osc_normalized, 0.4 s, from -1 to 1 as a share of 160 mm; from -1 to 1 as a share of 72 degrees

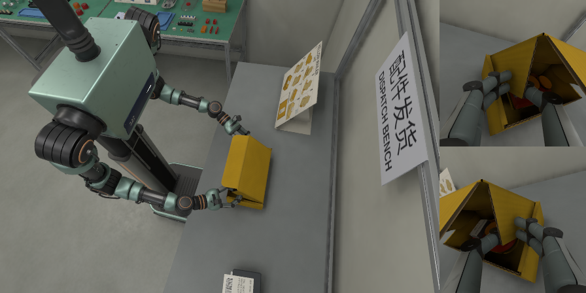R 475 -126 119, 80 49 -34, 37 -86 -36, 6, tips 0 -12 146, 12 10 147, -12 12 147. L 473 130 120, 81 -47 -34, -35 -86 37, 3, tips 0 9 146, 12 -10 147, -12 -11 147. Base. Camera 551 -391 1076, -19 44 -88, 96 25 -9

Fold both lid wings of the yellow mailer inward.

[0.002, 0.001, -0.001, 0.000, 0.000, 0.000, 0.42, 0.000, -0.087, -0.006, 0.000, 0.109, -0.009, 0.000, 0.102, -0.009, 0.001, 0.001, -0.004, 0.000, 0.000, 0.000, 1.00, 0.000, 0.000, 0.000, 0.000, 0.000, 0.000, 0.000, 0.000, 0.000, 0.000, 0.000, 0.000]
